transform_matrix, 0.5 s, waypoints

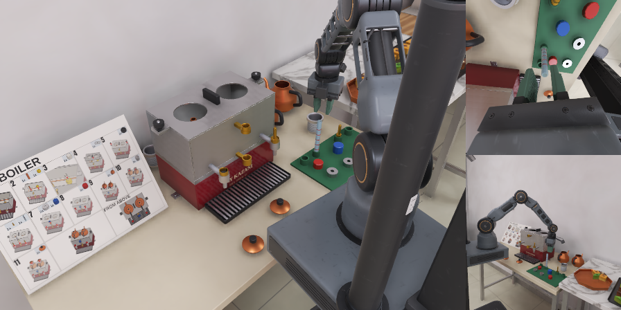R 479 -253 915, -1 0 -100, -87 -49 1, 26. Base. Camera -268 540 1604, 66 -40 -63, -55 -83 -5
matrix: 0.490 -0.872 -0.009 0.479 -0.872 -0.490 0.002 -0.253 -0.006 0.007 -1.000 0.915; gripper: 0.026
base: 0.000 0.000 0.000

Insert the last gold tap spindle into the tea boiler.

matrix: 0.625 -0.781 -0.004 0.483 -0.781 -0.625 -0.005 -0.347 0.001 0.006 -1.000 0.851
